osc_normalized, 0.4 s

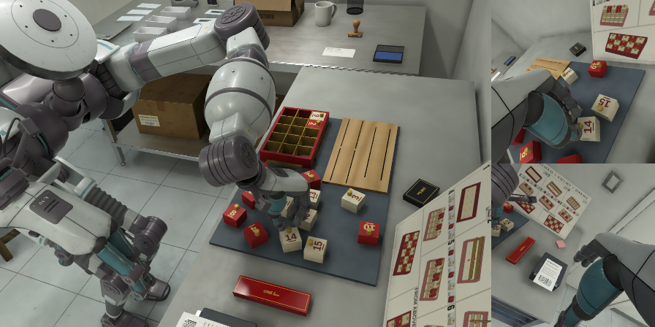R 590 -416 284, -1 0 -100, 100 0 -1, 119, tips 21 -14 152, 30 130 154, 6 130 155. L 771 -81 84, 0 -2 -100, -55 -83 2, 14, tips 21 -41 153, 33 -75 154, 9 -75 155. Base. Camera 957 -644 765, -33 69 -65, 93 36 -9

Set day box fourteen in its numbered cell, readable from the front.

[0.000, 0.000, 0.000, 0.000, 0.000, 0.000, -1.00, 0.000, 0.000, 0.000, 0.000, 0.000, 0.000, 0.000, 0.000, 0.000, 0.004, -0.004, -0.109, 0.000, 0.000, 0.000, 0.75, 0.000, 0.000, 0.000, 0.000, 0.000, 0.000, 0.000, 0.000, 0.000, 0.000, 0.000, 0.000]
